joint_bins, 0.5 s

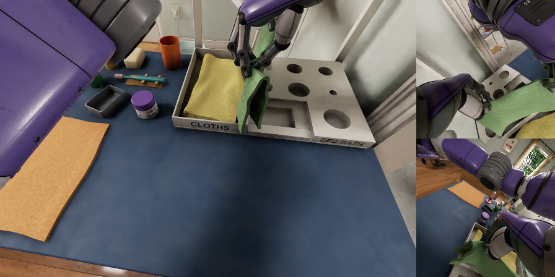R joints 124 40 -66 107 105 -76 -16, 475 -32 166, 0 0 -100, 10 100 0, 0, tips 12 46 121, 23 57 126, 4 62 125, -13 53 122. L joints 127 -4 -50 32 88 -93 -59, 629 -70 167, 0 -1 -100, 10 100 -1, 0, tips 20 -48 121, 26 -61 126, 4 -61 125, -13 -56 121. Torso joints 264. Base. Head 8 56. Camera 198 10 353, 55 8 -83, 14 -99 0

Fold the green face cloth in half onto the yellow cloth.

128 128 128 128 128 128 128 0 128 128 128 128 128 128 128 128 128 128 128 128 128 129 128 129 128 128 129 0 128 128 128 128 128 128 128 128 128 128 128 128 128 145 127 128 128 128
